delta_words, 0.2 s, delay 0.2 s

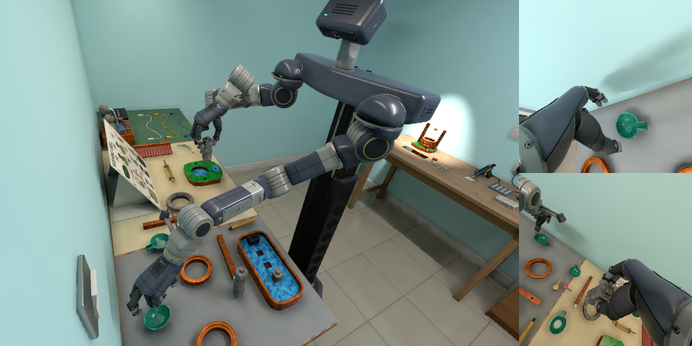R -123 404 767, 0 100 1, -87 0 -49, 28, tips 16 24 124, 24 67 125, 6 67 125, -10 42 57, -22 41 52. L -179 654 365, 1 100 1, 69 -1 72, 82, tips 15 2 124, 23 -95 125, 6 -95 125, -10 -40 66, -22 -39 59. Base. Camera 789, 8 55 83, 99 -14 0

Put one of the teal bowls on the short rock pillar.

R right 0 close 15t501506499i500497499m500498500r500499500l501499501 L left 6 down 56 near 1 ccw 1 tipleft 1 close 1i500500500m500500500r500500501l500499499 B500500500
